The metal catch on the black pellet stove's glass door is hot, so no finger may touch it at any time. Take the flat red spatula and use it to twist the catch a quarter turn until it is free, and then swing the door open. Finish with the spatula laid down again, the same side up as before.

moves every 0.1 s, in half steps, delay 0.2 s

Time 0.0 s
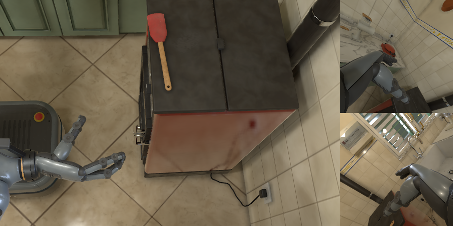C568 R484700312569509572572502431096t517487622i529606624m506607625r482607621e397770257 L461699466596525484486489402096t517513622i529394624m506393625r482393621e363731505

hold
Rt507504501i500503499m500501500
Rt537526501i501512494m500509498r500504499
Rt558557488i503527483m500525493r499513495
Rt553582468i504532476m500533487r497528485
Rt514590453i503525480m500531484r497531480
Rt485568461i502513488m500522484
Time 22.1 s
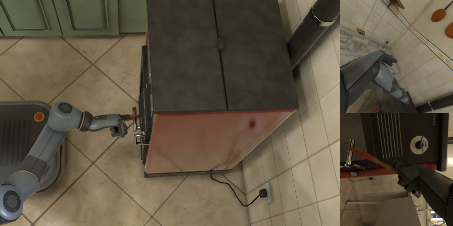C568 R495812349556560443581474552000t567595579i525546564m506546558r486542551e423750287 L461660466596525484486489402096t517513622i529394624m506393625r482393621e363691505

R497506534480502498500
R500506522i500501497
hold
hold
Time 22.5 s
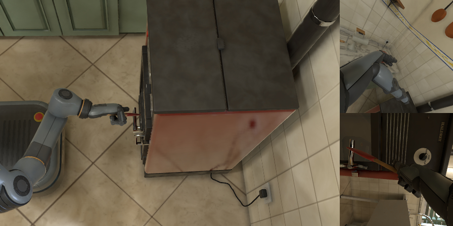C568 R494812355556552436581480555000t567595579i525546564m506546558r486542551e426753295 L461660466596525484486489402096t517513622i529394624m506393625r482393621e363691505

hold
R502508502
R502512502
R500516502
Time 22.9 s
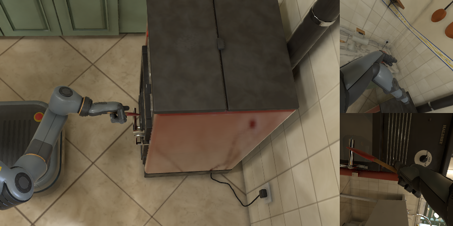C568 R494812355556552436581480555000t567595579i525546564m506546558r486542551e426753295 L461660466596525484486489402096t517513622i529394624m506393625r482393621e363691505

R500518502
R502518500
R502500500500500500500
hold
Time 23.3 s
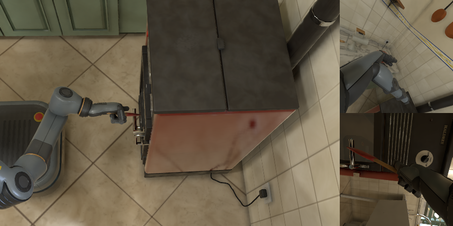C568 R494814355556552436581480555000t567595579i525546564m506545558r486542551e425753295 L461659466596525484486489402096t517513622i529394624m506393625r482393621e363691505

hold
Rr500501498
R498502500
hold
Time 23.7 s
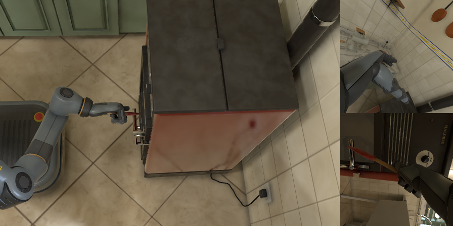C568 R494814355556553436581480555000t568595579i525546564m506545558r486542550e425753295 L461660466596525484486489402096t517513622i529394624m506393625r482393621e363691505

R500500500498500498500
R500492500496494496500
R500484502495486493500
R504482502495476490500
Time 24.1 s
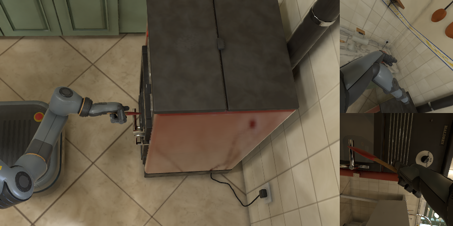C568 R494813355558551436580480556000t568595579i525546564m506545558r486542550e426753295 L462660466596525484486489402096t517513622i529394624m506393625r482393621e363691505

R506486505493470485500
R509488507491468485500
R509490507491466485500
R509490507491466485500
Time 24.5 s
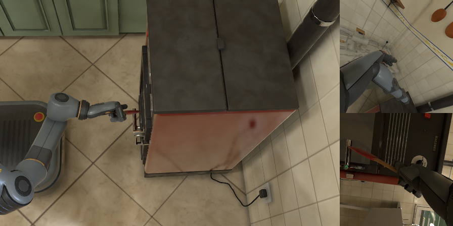C568 R496810357572543445567477570000t568595579i525546564m506545558r486542550e427748290 L461660466596525484486489402096t517513622i529394624m506393625r482393621e363691505

R509490509491468485500e519470486
R509492509491468485500e521470490
R509492511489466485500e519470492
R507492511489468485500e517472493
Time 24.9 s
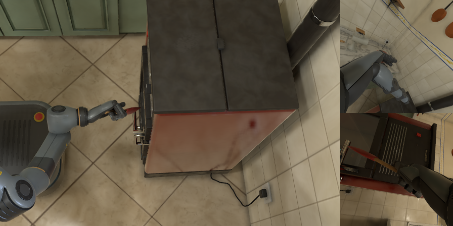C568 R498807359587531462545476586000t568595579i525546564m506545558r486542550e431742287 L461660466596525484486489402096t517513622i529394624m506393625r482393621e363691505

R507490511489468485500
R507492513487468487500
R509492513487468487500
R509492515487468487500
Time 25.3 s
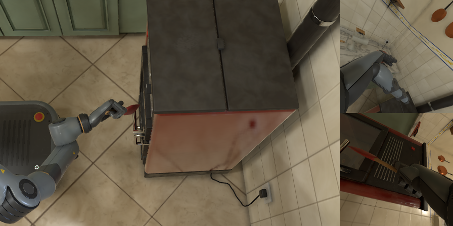C568 R500805363597517485518482597000t568595579i525546564m506545558r486542550e435737286 L461660466596525484486489402096t517513622i529394624m506393625r482393621e363691505

R507492515487468487500
R507492515485468487500
R509494515485468489500
R509496515485470491500i500500499m500501500r500501501
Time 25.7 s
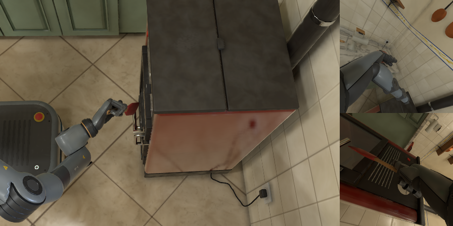C568 R502803366600508505496491599000t568595579i525546564m506545558r486542550e439731287 L461660466596525484486489402096t517513622i529394624m506393625r482393621e363691505

R509494515485470491500
R509496513483472490500r500500501
R509496511485476493500i500500499m500501501r500500501
R507496509486478497500
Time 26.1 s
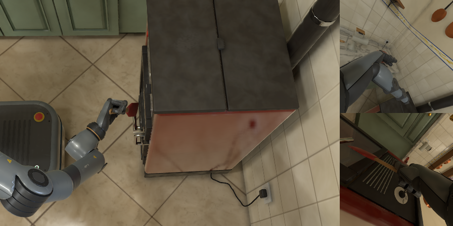C568 R504802370596501529471506595000t568595579i525546565m506546559r486542551e444724290 L461660466596525484486489402096t517513622i529394624m506393625r482393621e363691505

R507496509486480497500r500500501
R506498505490488499500i500500499r500500501
R504498502496496500500m500501500
R500500500i500500496m500501496r500501497
